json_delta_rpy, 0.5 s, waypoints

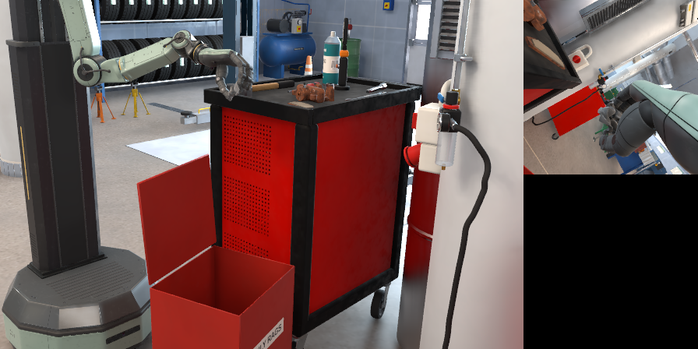R 623 246 1030, 62 -20 -76, 76 39 52, 47, tips 17 23 148, 27 90 149, 6 89 149, -16 88 145. Camera 1932 -910 1322, -68 66 -31, 69 72 2

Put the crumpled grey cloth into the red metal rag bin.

{"arm": {"position": {"x": 23.2, "y": -64.0, "z": -78.4}, "rotation": {"roll": 1.6, "pitch": 6.0, "yaw": -32.8}, "grip": 0.28, "thumb": {"thumb_x": 0.8, "thumb_y": 26.0, "thumb_z": -6.0}, "index": {"index_x": 0.8, "index_y": -13.8, "index_z": -2.6}, "middle": {"middle_x": -0.3, "middle_y": -6.6, "middle_z": -1.5}, "ring": {"ring_x": 0.0, "ring_y": -4.7, "ring_z": -0.9}}}
